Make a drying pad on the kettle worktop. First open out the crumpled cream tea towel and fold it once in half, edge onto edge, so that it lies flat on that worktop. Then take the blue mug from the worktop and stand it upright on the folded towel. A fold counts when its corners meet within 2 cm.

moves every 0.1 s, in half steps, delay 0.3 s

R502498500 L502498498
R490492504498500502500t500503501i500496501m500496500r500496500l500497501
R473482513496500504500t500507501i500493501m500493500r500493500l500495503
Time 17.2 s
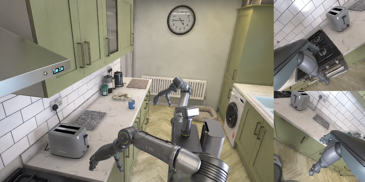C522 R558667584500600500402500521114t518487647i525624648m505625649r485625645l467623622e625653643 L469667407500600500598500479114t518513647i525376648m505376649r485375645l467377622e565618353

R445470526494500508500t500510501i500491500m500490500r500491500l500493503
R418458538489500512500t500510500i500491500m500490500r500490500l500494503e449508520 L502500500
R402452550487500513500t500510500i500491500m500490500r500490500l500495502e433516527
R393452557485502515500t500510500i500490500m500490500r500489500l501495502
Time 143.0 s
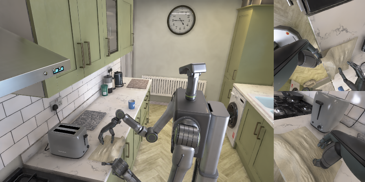C522 R444726526506595470402500479054t518520648i525592649m505592649r485592644l467596630e536721549 L467724476487514598507401515000t516442646i526437650m503444648r485443645l467440630e546734404

R510500502t500498500i500502500m500502500r500504500l500502500
R510500502t500495500i500505500m500504500r500507500l501504500
R510500502t500498500i500502500m500502500r500504500l500502500
R510500502t500495500i500505500m500505500r500507500l501501501
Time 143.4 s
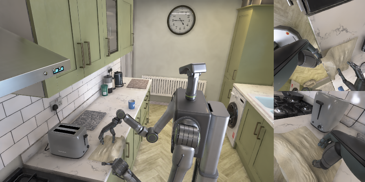C522 R445726526506595470402500479065t518514648i525597649m505597649r485599645l467600630e537722548 L468724476487514598507401515000t516442646i526437650m503444648r485443645l467440630e546734404

R510500502t500498500i500502500m500502500r500503500l500502500
R510500502t500495500i500504500m500504500r500506500l500505499
R510500502t500498500i500502500m500502500r500503500l500503499
R512500503t500495500i500505500m500505500r500505500l500504499
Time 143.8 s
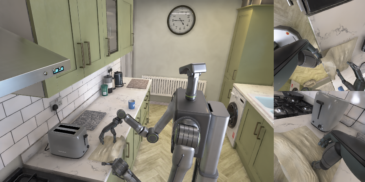C522 R446726527506595470402500479072t518511648i525600649m505600649r485603645l467603630e537722548 L467724476487514598507401515000t516442646i526437650m503444648r485443645l467440630e546734404

Rt500498500i500502500m500502500r499502500l500501500
R510500500t500495500i500504500m500505500r499505500l500504499
R510498502t500498500i500502500m500502500r499502500l500502499
R510500502t500495500i500505500m500505500r500504500l500504498
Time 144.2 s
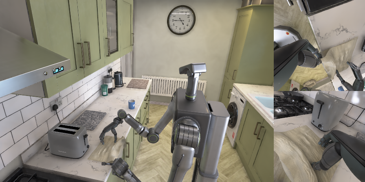C522 R448726527506595470402500479082t517506648i525606649m505606649r486609644l467608629e539723548 L467724476487514598507401515000t516442646i526437650m503444648r485443645l467440630e546734404

R510500502t500498500i500502500m500502500r500501500l500502499
R510500502t500495500i500504500m500505500r500504500l500503499
R512500503t500498500i500502500m500502500r499501501l500501500
Rt500495500i500505500m500505500r499504501l500504498
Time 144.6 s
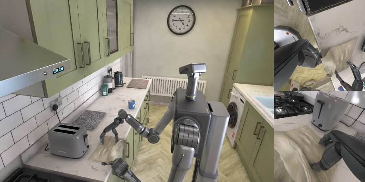C522 R449726527506595470402500479089t517503648i525609649m505609649r485613644l467611628e539724548 L467724476487514598507401515000t516442646i526437650m503444648r485443645l467440630e546734404

R510500502t500498500i500502500m500502500r500501500l500502499
R510500502t501495500i500505500m500505500r500504500l500505498
R510500502t501493500i500506500m500507500r500507500l499508496
Rt500491499m500509500r499510500l499508496
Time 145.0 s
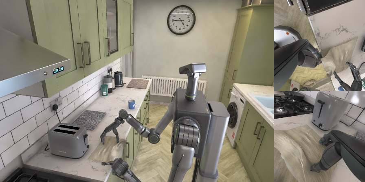C522 R450726527506595470402500479100t517497648i525615649m505614649r485618645l467614627e541724548 L468724476487514598507401515000t516442646i526437650m503444648r485443645l467440630e546734404

Ri500505499r499509499
Rl500502499
hold
Rr500499500
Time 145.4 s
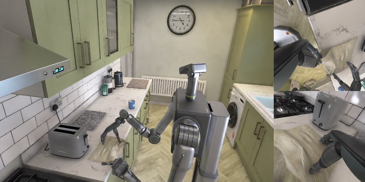C522 R452726528506595470402500479114t518488647i525621649m505623649r485627645l466622623e541725548 L468724476487514598507401515000t516442646i526437650m503444648r485443645l467440630e546734404

hold
Rr500498500
Rr500498501
Rr500498501
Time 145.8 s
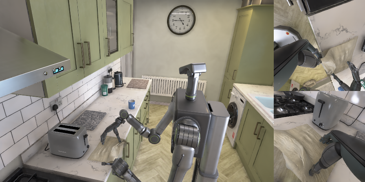C522 R452726528506595470402500479114t518487647i525624648m505624649r485629644l466623622e541725548 L467724476487514598507401515000t516442646i526437650m503444648r485443645l467440630e546734404

Rr500497501
hold
Rr501497500
hold
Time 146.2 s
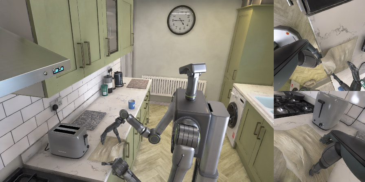C522 R451726528506595470402500479114t518487647i525624648m505624649r485627645l466623622e541724548 L467724476487514598507401515000t516442646i526437650m503444648r485443645l467440630e546734404

hold
hold
hold
Rr499499500
hold
hold
hold
Rr500500501
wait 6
Rr499500500
hold
Rr499500499
hold
hold
hold
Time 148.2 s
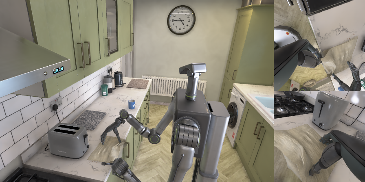C522 R452726528506595470402500479114t518487647i525624648m505624649r485625645l466623622e541725548 L467724476487514598507401515000t516442646i526437650m503444648r485443645l467440630e546734404

hold
hold
Rr500500501
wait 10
Rr500500499
hold
hold
hold
hold
Rr500500501
hold
hold
hold
Rr500499500
R502496500t500507501i500495501m500497500r500497500l500498501
R502482500t500510501i500491501m500493500r500494500l500496502
R504466502t500512501i500489501m500491501r500491500l500494503
R510446506498500504500t500511500i500490500m500490500r500490500l501494503
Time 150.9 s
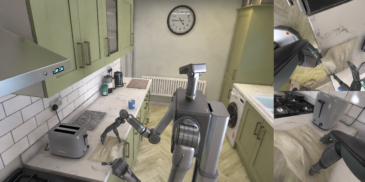C522 R451726528506595470402500479114t518487647i525624648m505624649r485625645l466623622e541724548 L467724476487514598507401515000t516442646i526437650m503444648r485443645l467440630e546734404

R519440513496502510500t500510500i500490500m500490500r500490500
R533448523489504522500t500510500i500490500m500489500r500490500l500495502
R547462534483506533500t500510500i500490500m500489500r500490500l500493503
R558476541478506539500t500511500i500490500m500489500r500490500l500493503
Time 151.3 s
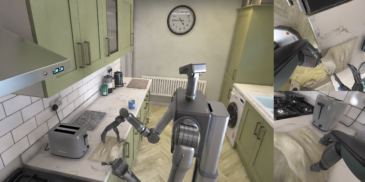C522 R452722528506595469402499479094t518501648i525611650m505615649r485615645l467617626e539724549 L467724476487514598507401515000t516442646i526437650m503444648r485443645l467440630e546734404

R564484543478506543500t500510500i500490500m500490500r500489500l500492502
R564490541476506543500t500509500i500490500m500490500r500489500l500491501
R564498541476506543500t500508500i500495500m500490500r500489500l500491500
R564506539476506543500t500502500i500495500m500495500r500495500l500491500
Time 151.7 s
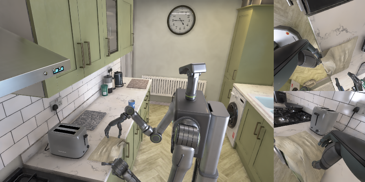C522 R457715532490592463403483483067t518514648i525598650m505600649r485602645l467609629e548728556 L467724476487514598507401515000t516442646i526437650m503444648r485443645l467440630e546734404

R566514537476506543500t500502500m500496500r500495500l500490500
R569522533476506545500m500499500l500496500
R569530531476506545500t501520496i499489498m500494499l500496500
R567538529476508543500t500501500i500499500m500499500l500499500
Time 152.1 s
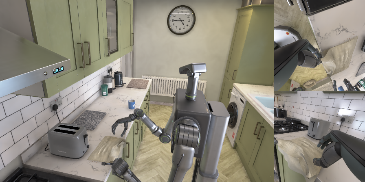C522 R466713538468582452410458489047t518524648i525588650m505588649r485589645l467596630e571735564 L468724476487514598507401515000t516442646i526437650m503444648r485443645l467440630e546734404

R563544527478508539500t500497500l500498500
R555544524480508535500
R549544522483508531500i500502500
R545542520483506529500
